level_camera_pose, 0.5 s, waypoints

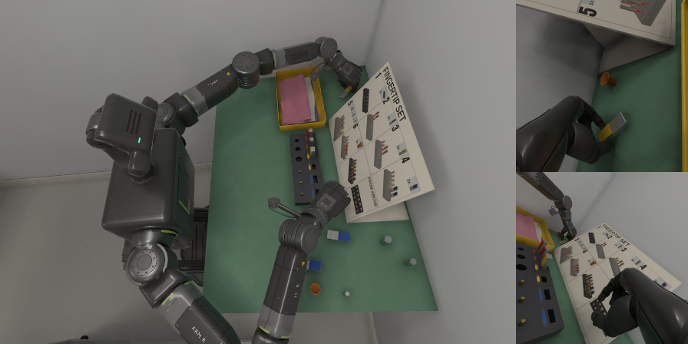R 117 715 268, 29 90 32, 60 -44 67, 9, tips 15 30 124, 15 64 125, 6 44 74, -10 40 66, -21 39 59. L 266 830 782, 23 94 25, -75 0 67, 6, tips 15 -31 124, 16 -61 125, 6 -44 64, -10 -42 57, -22 -41 52. Base. Camera 846, -13 89 45, 99 14 0
R529679317529590532560456567009t500500500i500500500m500500500r500500500l500500500 L566708445523594525425500567006t500500500i500500500m500500500r500500500l500500500 B500500500

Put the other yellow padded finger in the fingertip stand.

R529679317529590532560456567010t500501500m501501500r500500499 L566701445523594525425500567000t501487496i502512496m500500499r499499500
